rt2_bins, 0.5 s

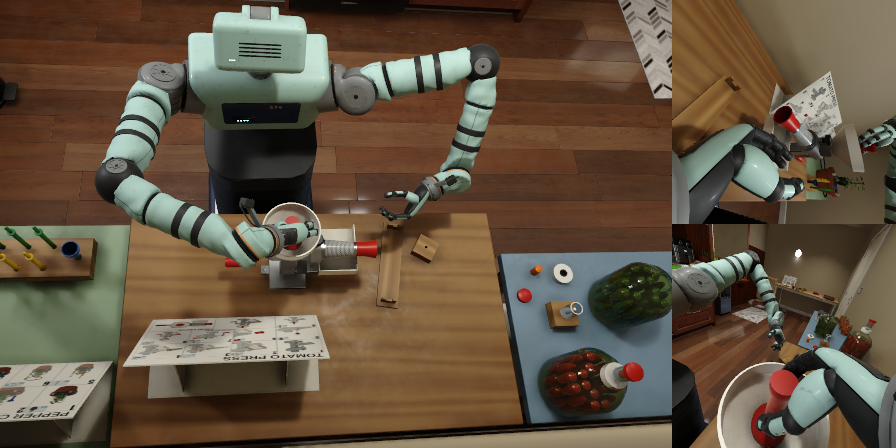R 447 56 1073, -50 2 -87, 5 100 0, 52, tips 13 7 104, 18 71 106, 4 72 106. L 352 305 969, -10 -97 24, -75 23 62, 24, tips 13 -21 105, 18 -58 106, 3 -57 105. Base. Camera 892 -23 2173, -37 15 -92, 10 99 12

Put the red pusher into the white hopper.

0 146 127 159 128 128 128 90 128 128 128 128 128 128 128 128 128 128 128 128 128 128 128 180 128 128 128 128 128 128 128 128 128 128 128 128
